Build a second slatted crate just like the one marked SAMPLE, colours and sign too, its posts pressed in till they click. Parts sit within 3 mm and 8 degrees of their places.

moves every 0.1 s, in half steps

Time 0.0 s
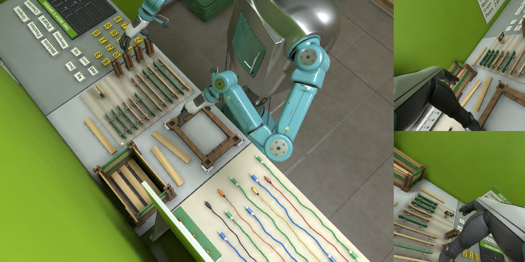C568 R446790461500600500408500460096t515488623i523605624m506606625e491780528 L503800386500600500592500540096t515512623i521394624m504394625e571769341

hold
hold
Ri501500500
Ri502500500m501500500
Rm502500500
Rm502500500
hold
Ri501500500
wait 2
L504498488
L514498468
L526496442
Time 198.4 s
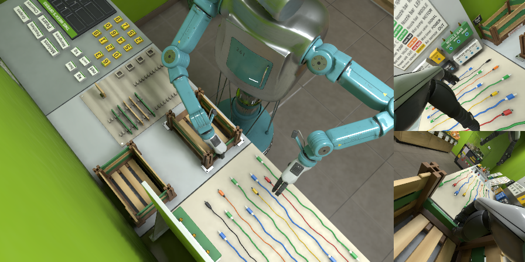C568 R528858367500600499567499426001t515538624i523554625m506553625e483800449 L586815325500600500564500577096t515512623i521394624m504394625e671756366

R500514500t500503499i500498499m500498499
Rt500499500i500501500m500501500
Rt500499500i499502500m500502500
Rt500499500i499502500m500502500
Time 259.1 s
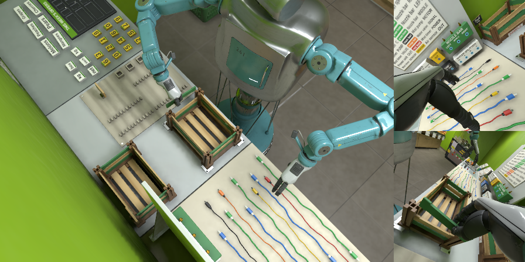C568 R484827416505600504556500417001t515539624i524555625m506555625e455786504 L586815325500600500564500577096t515512623i521394624m504394625e671756366

R530504487499474498500
R518514491499484498500
R510512497500492500500
hold
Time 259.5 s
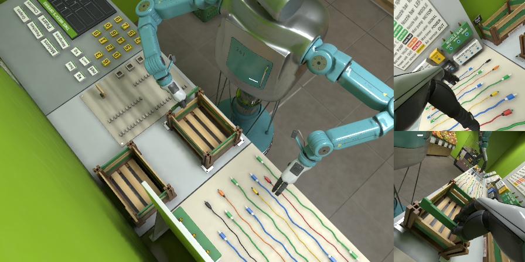C568 R487829414505600504565500424001t515539624i524555625m506555625e456788499 L586815325500600500564500577096t515512623i521394624m504394625e671756366

hold
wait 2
R498506501496502498500
R498514504492506495500
R499518503
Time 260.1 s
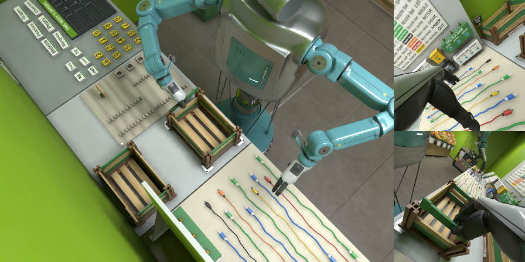C568 R487830414507600502563497423001t515539624i524555625m506555625e456789501 L586815325500600500564500577096t515512623i521394624m504394625e671756366

R500516500
R498514497
R495512496498500501500
R497510499495500503500
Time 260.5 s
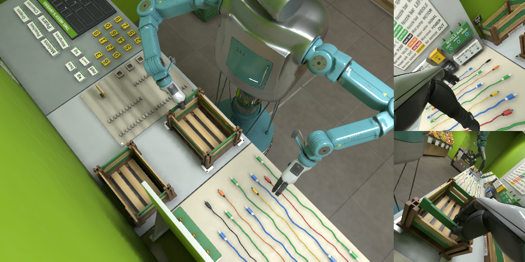C568 R487833414507600500563496422001t515539624i525555625m506555625e457790501 L586815325500600500564500577096t515512623i521394624m504394625e671756366

R501510502494500506500
R501508502496500505500
R502504499498500504500
hold
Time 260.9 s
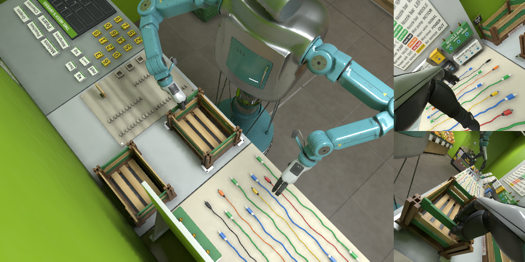C568 R487835414504600497563495422001t515539624i525555625m506555625e457791503 L586815325500600500564500577096t515512623i521394624m504394625e671756366

R500500500
hold
hold
R500506500498502501500
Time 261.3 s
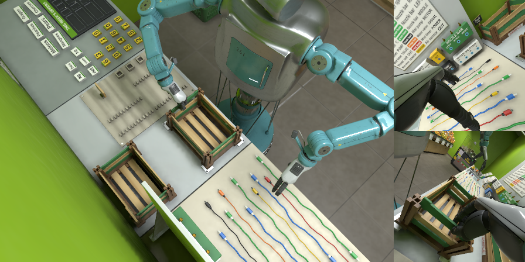C568 R487835414504600497563495422001t515539624i525555625m506555625e457791503 L586815325500600500564500577096t515512623i521394624m504394625e671756366

R501510502498502504500
R501510502
R502506503
R501506502501500497500
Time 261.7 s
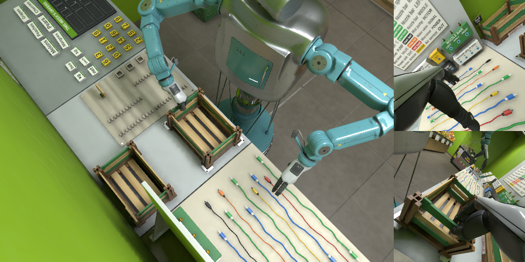C568 R487836415502600496562496422001t515539624i525555625m506555625e457791504 L586815325500600500564500577096t515512623i521394624m504394625e671756366

R500508500502500496500t502515495m499492496e498496497
R498508497
R495508496
R498514497498500501500
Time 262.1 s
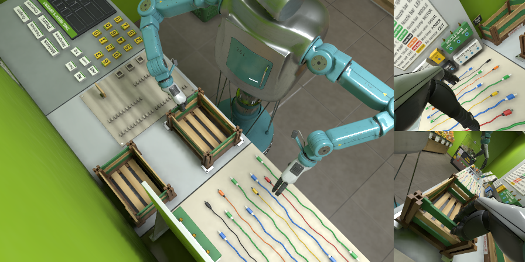C568 R487838414503600497562496422001t515539624i524554625m506555625e457791503 L586815325500600500564500577096t515512623i521394624m504394625e671756366

R499520498498500504500
R500520500
R497516499t501512496i498494498m500494497
Rt500504499i499498499m500498499
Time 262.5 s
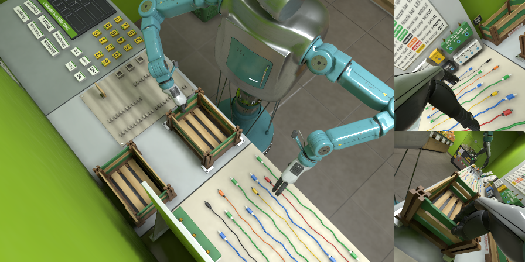C568 R487842414502600496562496422001t515539624i524554625m506555625e458792504 L586815325500600500564500577096t515512623i521394624m504394625e671756366

R499502498t500499500i500501500m500501500
Rt500499500i500501500m500501500
Rt500498500i500502500m500502500
Rt500498500i500502500m500502500
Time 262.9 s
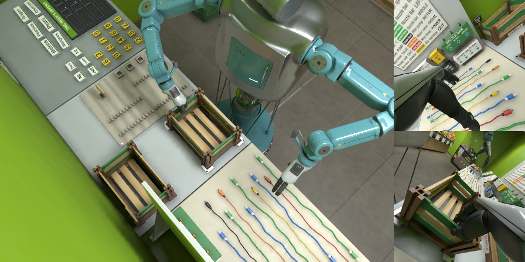C568 R486842414502600496562496422005t515537625i524556626m506557625e458792504 L586815325500600500564500577096t515512623i521394624m504394625e671756366

Rt500495500i500505500m500505500
Rm500504500
Rt500497500
hold
